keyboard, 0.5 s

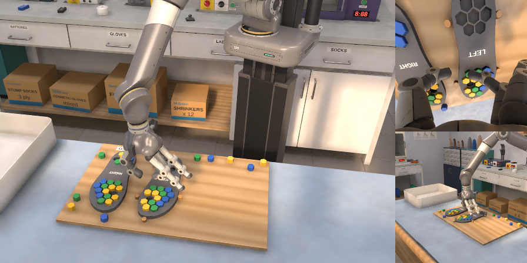R -143 806 938, 9 99 -4, 92 -10 -37, 34, tips 0 -33 161, 30 123 159, 0 24 160, -30 124 157. Base. Camera 862, 1 56 83, 100 -1 0

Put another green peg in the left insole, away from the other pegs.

> a87 w72 e19 x6 thumb 0 1 -1
